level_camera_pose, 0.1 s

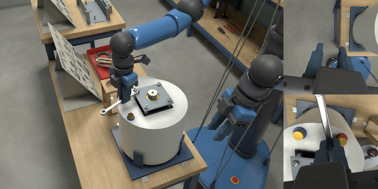R -55 688 703, 0 100 0, -67 0 74, 13. L 217 608 485, -37 93 -8, -22 0 98, 30. Base. Camera 1691, 1 69 72, 100 -1 0
R486672426500600500433500574013 L554652371463593492478500598030 B500500500

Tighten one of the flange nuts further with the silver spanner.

R487672427500600500433500574000
